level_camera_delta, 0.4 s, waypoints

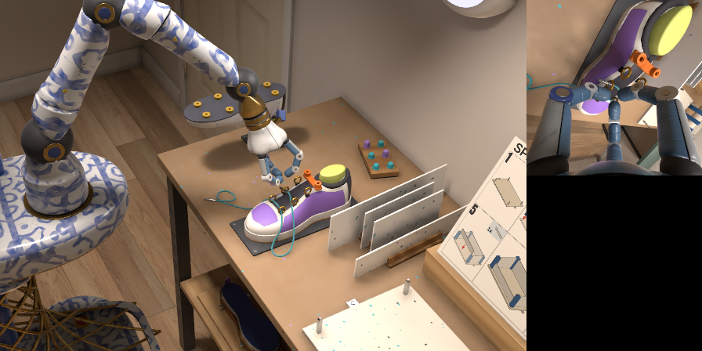R 67 1195 1405, 38 91 -17, 51 -36 -78, 12, tips 0 -14 133, 13 7 132, -12 7 133. Base. Camera 1313, 1 65 76, 100 -2 0

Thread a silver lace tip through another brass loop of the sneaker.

R496514512499536457501t500500500i500500500m500499500 B500500500
